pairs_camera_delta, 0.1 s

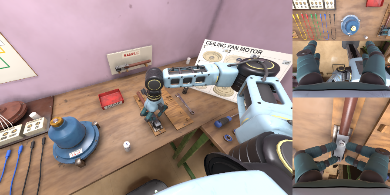R 39 95 555, 5 73 69, 79 -45 42, 17, tips 19 -16 109, 19 17 109, -19 16 109, -19 -16 109. L -370 -68 139, 0 68 73, 91 -31 29, 112, tips 19 66 131, 19 -66 131, -19 -66 131, -19 66 131. Base. Head -25 47. Camera 515, 0 -68 -73

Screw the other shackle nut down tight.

R: position x=+7 y=-7 z=+6 rotation rx=+0.0 ry=-23.1 rz=-24.9 grip=+1 thumb thumb_x=+0 thumb_y=+0 thumb_z=+0 index index_x=+0 index_y=+0 index_z=+0 middle middle_x=+0 middle_y=+0 middle_z=+0 ring ring_x=+0 ring_y=+0 ring_z=+0 | L: position x=+0 y=+0 z=+0 | base forward=+0 left=+0 turn_left=+0.0
